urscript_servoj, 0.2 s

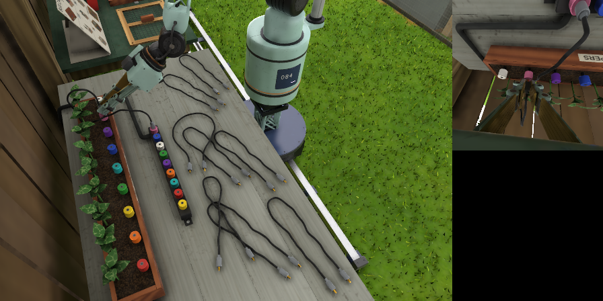R joints 67 35 125 -137 36 163, 239 -822 142, -10 -78 -62, 99 -12 0, 13. Torso joints 49. Camera 1154 -759 930, -57 24 -79, 40 92 0
servoj([1.1630, 0.6151, 2.1886, -2.3929, 0.6250, 2.8471])
rq_move(236)
set_torso([0.049])

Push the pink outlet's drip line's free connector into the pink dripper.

servoj([1.1639, 0.6250, 2.1910, -2.4097, 0.6384, 2.8654])
rq_move(255)
